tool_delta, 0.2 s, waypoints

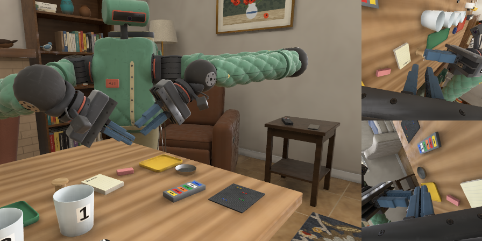R -123 165 597, 68 59 44, -50 81 -32, 1. L -93 148 642, -70 57 -42, -48 -82 -32, 15. Camera 297, 0 20 98, 100 0 0

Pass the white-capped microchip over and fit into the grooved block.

R505502506487503497502 L500487454500500500500
